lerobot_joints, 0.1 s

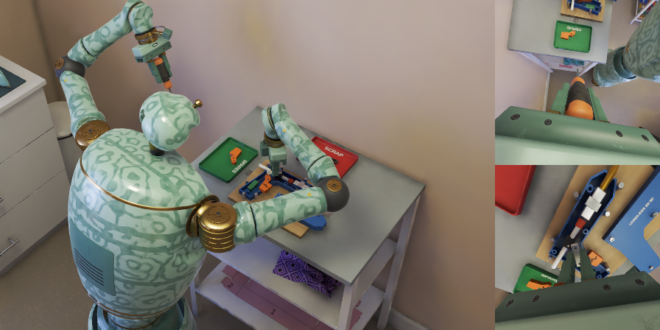R joints 109 34 -80 110 -129 124 73, 504 -120 73, 0 0 -100, -64 -77 0, 11. L joints 123 69 -65 106 -103 135 92, 448 294 256, 0 -43 -90, -100 0 0, 31. Torso joints 149. Base. Camera -623 -1019 1514, 53 48 -70, 67 -75 0
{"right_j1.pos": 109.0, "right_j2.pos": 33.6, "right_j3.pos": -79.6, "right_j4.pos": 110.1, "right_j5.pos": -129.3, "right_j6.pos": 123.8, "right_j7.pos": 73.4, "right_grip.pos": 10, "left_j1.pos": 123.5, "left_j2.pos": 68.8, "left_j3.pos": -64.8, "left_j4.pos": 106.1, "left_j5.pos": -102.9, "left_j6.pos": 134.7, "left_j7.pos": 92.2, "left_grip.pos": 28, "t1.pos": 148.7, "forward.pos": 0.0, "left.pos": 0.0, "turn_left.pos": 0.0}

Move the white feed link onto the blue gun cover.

{"right_j1.pos": 109.6, "right_j2.pos": 41.6, "right_j3.pos": -78.4, "right_j4.pos": 117.9, "right_j5.pos": -127.4, "right_j6.pos": 125.1, "right_j7.pos": 72.7, "right_grip.pos": 0, "left_j1.pos": 123.5, "left_j2.pos": 68.8, "left_j3.pos": -64.8, "left_j4.pos": 106.1, "left_j5.pos": -102.9, "left_j6.pos": 134.7, "left_j7.pos": 92.3, "left_grip.pos": 0, "t1.pos": 148.7, "forward.pos": 0.0, "left.pos": -0.1, "turn_left.pos": 0.0}
